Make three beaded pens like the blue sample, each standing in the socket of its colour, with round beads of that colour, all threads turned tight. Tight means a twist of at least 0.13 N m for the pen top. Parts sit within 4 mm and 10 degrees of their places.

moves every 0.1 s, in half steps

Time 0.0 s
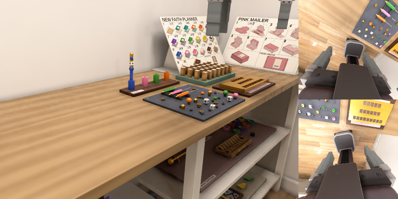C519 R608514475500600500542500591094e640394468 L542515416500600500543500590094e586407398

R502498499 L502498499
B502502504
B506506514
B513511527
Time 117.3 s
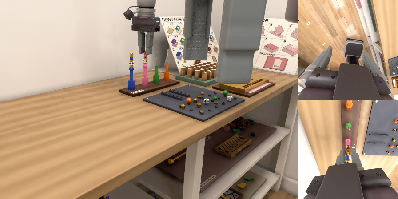C519 R497543502500600500590500457022e541441471 L517515317500600499485501599094e566409326

R501498499499390501500
R501498499499388501500
R501496499500388500500
R503496497501390501500
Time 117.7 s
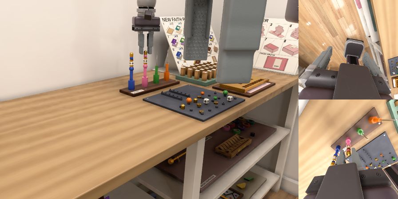C519 R496543502500600500593500538022e541441472 L517515317500600499485501599094e566409326

R503496497501390501500
R503498500500390500500
R503498500500390500500
R501498499500390500500
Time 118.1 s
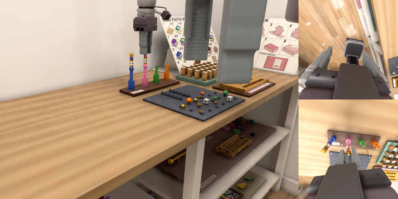C519 R496543502500600500544500590022e541441472 L517515317500600499485501599094e566409326

R503496497500390500500
R503498497500390500500
R503498500501392501500
R503496500501390501500
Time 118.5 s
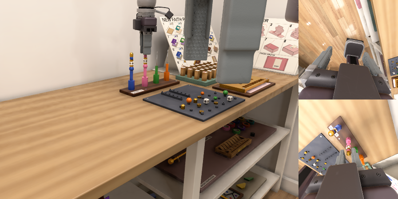C519 R496543502500600500454500589022e541441472 L517515317500600499485501599094e566409326

R503496497500390500500
R503498497500390500500
R501498499500390500500
R501496499500390500500
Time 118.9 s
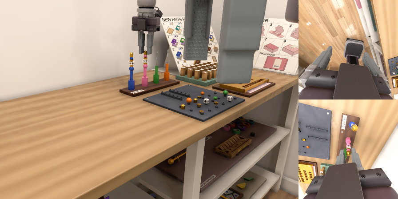C519 R496543502500600499404500526022e541441472 L517515317500600499485501599094e566409326

R501498499501388501500
R503498500501390501500
R504496498500392500500
R503496497500418500500
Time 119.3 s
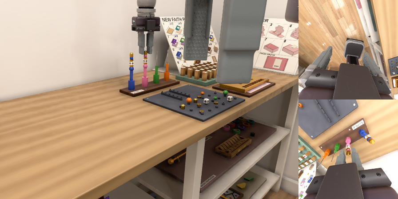C519 R497543502500600500415500447022e541441471 L517515317500600499485501599094e566409326

R501498499499462501500
hold
R503498497500500500500
R503496497
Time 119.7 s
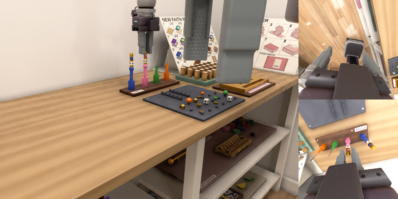C519 R496543502500600499425499433022e541441472 L517515317500600499485501599094e566409326

R501496499500500500487
hold
hold
R504498498
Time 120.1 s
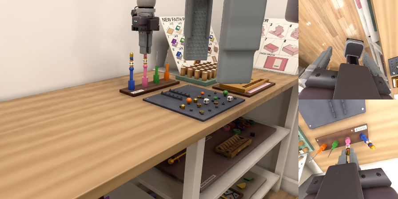C519 R496543502500600499426500433012e541441472 L517515317500600499485501599094e566409326

hold
R504498498500530500496
R501498499500574500500
R501498499501602499500
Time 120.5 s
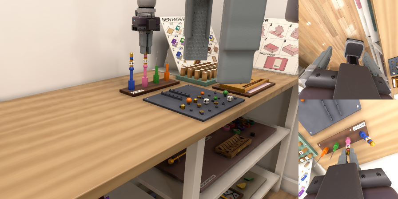C519 R497543502500600499416499446012e541441472 L517515317500600499485501599094e566409326

R501498499501608499500
R503498497500610500500
R503498497500610500500
R504498498500612500500
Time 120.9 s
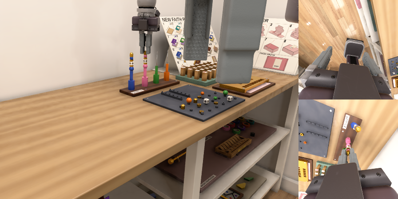C519 R496543502500600500406500535012e541441472 L517515317500600499485501599094e566409326

R503498500500610500500
R501498499500610500500
R503498497500610497500
R503498497499610499500
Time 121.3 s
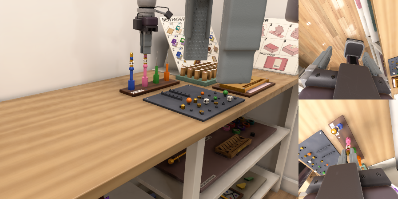C519 R496543502500600500453500588012e541441471 L517515317500600499485501599094e566409326

R501498499500610500500
R503498497500610500500
R503498497500612500500
R501498499500612500500
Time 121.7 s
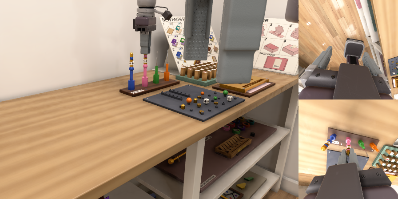C519 R497543502500600500543500590012e541441471 L517515317500600499485501599094e566409326

R501498499500610500500
R501498499500610500500
R503498497500610500500
R503498497500610500500
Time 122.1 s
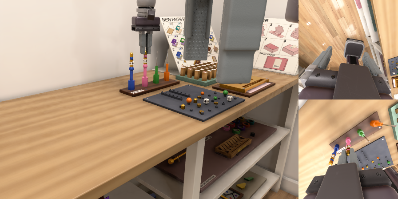C519 R496543502500600500595500530012e541441471 L517515317500600499485501599094e566409326

R503498497500612500500
R503498500500612500500
R503498500500610500500
R503498497500610500500
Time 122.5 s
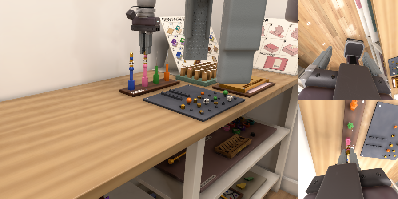C519 R496543502500600499586500449012e541441472 L517515317500600499485501599094e566409326

R503498497500610500500
R503496497500610500500
R503496500500610500500
R501496499501612499500
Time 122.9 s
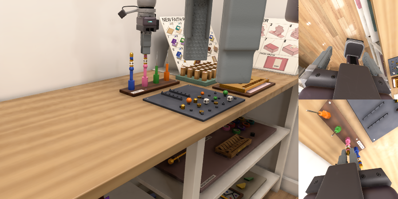C519 R496543502500600499521499402012e541441472 L517515317500600499485501599094e566409326

R503496497501610499500
R503498497500580500500
R503498497500538500500
hold
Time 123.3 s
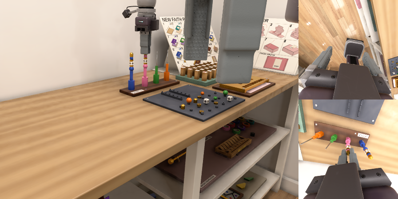C519 R497543502500600500464500407012e541441471 L517515317500600499485501599094e566409326

R501496499
R501496499500500500510
hold
hold
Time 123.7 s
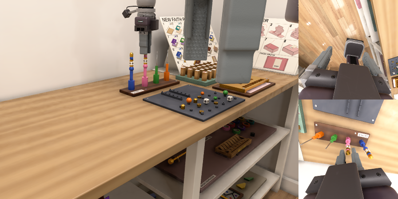C519 R496543502500600500464500407022e541441471 L517515317500600499485501599094e566409326

R504498498500472500500
R504498498500426500500
R503498500499398501500
R501498499499392501500
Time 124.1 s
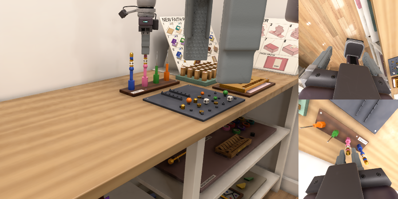C519 R497543502500600500509500400022e541441471 L517515317500600499485501599094e566409326

R501498499501390501500
R501496499501390501500
R504496498500390500500
R503496500500392500500
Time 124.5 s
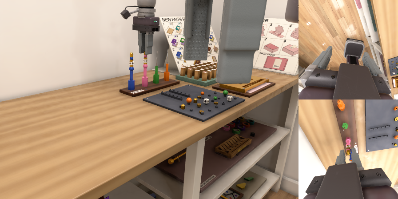C519 R497543502500600500579500439022e541441471 L517515317500600499485501599094e566409326

R501498499499390501500
R501498499499390501500
R504498498500392500500
R504496498500390500500
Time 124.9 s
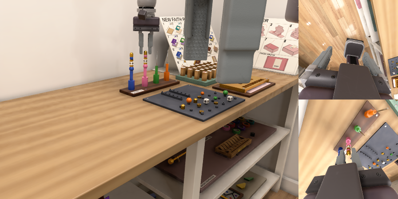C519 R497543502500600500599500516022e542441472 L517515317500600499485501599094e566409326

R501496499500390500500
R501498499500390500500
R503498497500390500500
R504498498501390501500
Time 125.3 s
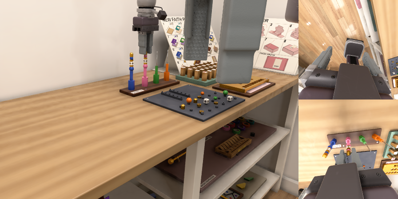C519 R497543502500600499555500583022e541441472 L517515317500600499485501599094e566409326

R503496500501390501500
R501496499500390500500
R501498499500390500500
R503498497500392500500
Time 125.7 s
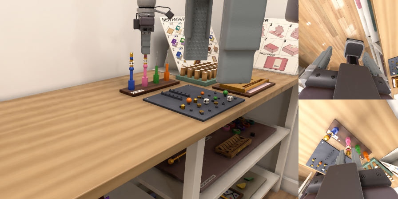C519 R497543502500600500476500597022e541441471 L517515317500600499485501599094e566409326

R504498498500392500500
R503496500500390500500
R503496500500390500500
R501498499499390501500
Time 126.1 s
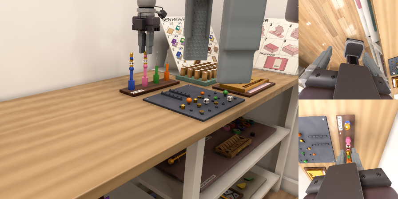C519 R497543502500600500413501549022e541441472 L517515317500600499485501599094e566409326

R501498499500390503500
R501498499501390501500
R504496498500390500500
R504496498500392500500
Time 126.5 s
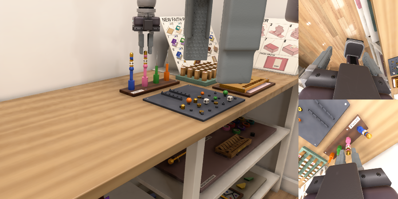C519 R497543502500600500405500469022e542441472 L517515317500600499485501599094e566409326

R501498499501420501500
R501498499500462500500
hold
hold
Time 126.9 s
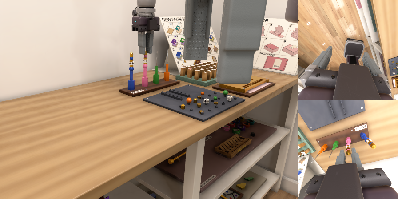C519 R497543502501600500423500437022e541441472 L517515317500600499485501599094e566409326

R501498499501502501478
hold
R503496497
hold
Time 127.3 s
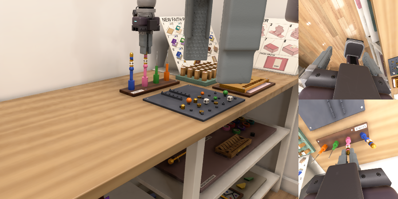C519 R497543502500600500422500437012e542441471 L517515317500600499485501599094e566409326

hold
R503498497499524501500
R503498497499564501500
R504498498500592500500
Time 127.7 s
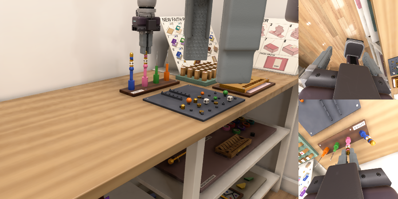C519 R497543502500600500410500456012e542441471 L517515317500600499485501599094e566409326

R501498499500598500500
R501498499500596500500
R501496499500598500500
R501496499500598500500
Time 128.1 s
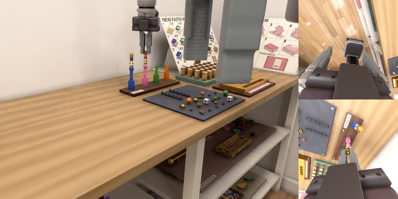C519 R497543502500600500404500528012e542441471 L517515317500600499485501599094e566409326

R501496499500598500500
R501496499500598500500
R501496499500598500500
R501496499501598501500
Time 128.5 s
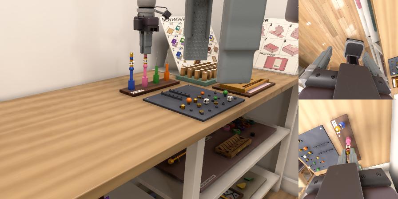C519 R497543502500600499448501585012e541441472 L517515317500600499485501599094e566409326

R503496500501598501500
R503496500500598500500
R501496499500598500500
R501498499501572499500
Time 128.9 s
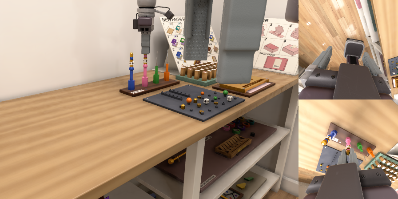C519 R497543502500600499519501598012e542441472 L517515317500600499485501599094e566409326

R503498500500532500500
R503498500501508501500
hold
hold
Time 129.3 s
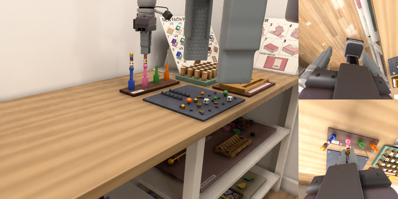C519 R497543502500600500533500594012e542441472 L517515317500600499485501599094e566409326

Le504508501
R507496495503500506500
R512496492506508508500
R512496492503542506500
